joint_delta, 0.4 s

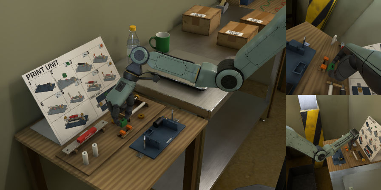R joints 27 30 74 32 -83 -56, 687 -176 13, 0 1 -100, 85 52 1, 10, tips 20 36 148, 21 79 150, 8 52 77, -13 50 69. Torso joints 718. Base. Camera 815 840 813, -17 -81 -56, -98 22 -2

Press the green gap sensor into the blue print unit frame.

R540436605617388503490t502523493i503477493m500502499r500501499
